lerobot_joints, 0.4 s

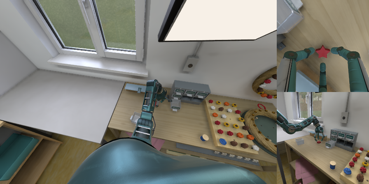R joints 33 31 82 -35 -92 -125, 459 -322 45, 0 0 -100, 10 99 0, 53, tips 0 -35 152, 30 17 153, -30 18 152. Torso joints 644. Base. Camera 101 -25 732, 59 -21 -78, -33 -94 0
{"j1.pos": 33.0, "j2.pos": 31.5, "j3.pos": 81.7, "j4.pos": -35.0, "j5.pos": -92.1, "j6.pos": -125.2, "grip.pos": 36, "thumb_x.pos": 0.0, "thumb_y.pos": -35.3, "thumb_z.pos": 152.4, "index_x.pos": 30.1, "index_y.pos": 17.4, "index_z.pos": 152.6, "middle_x.pos": -30.4, "middle_y.pos": 17.5, "middle_z.pos": 152.0, "t1.pos": 643.6, "forward.pos": 0.0, "left.pos": 0.0, "turn_left.pos": 0.0}

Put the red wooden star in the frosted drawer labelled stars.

{"j1.pos": 33.0, "j2.pos": 30.5, "j3.pos": 77.6, "j4.pos": -35.0, "j5.pos": -87.8, "j6.pos": -122.4, "grip.pos": 36, "thumb_x.pos": 0.0, "thumb_y.pos": -35.3, "thumb_z.pos": 152.3, "index_x.pos": 30.5, "index_y.pos": 17.8, "index_z.pos": 152.3, "middle_x.pos": -30.4, "middle_y.pos": 17.5, "middle_z.pos": 152.0, "t1.pos": 643.6, "forward.pos": -0.2, "left.pos": 0.0, "turn_left.pos": 0.0}
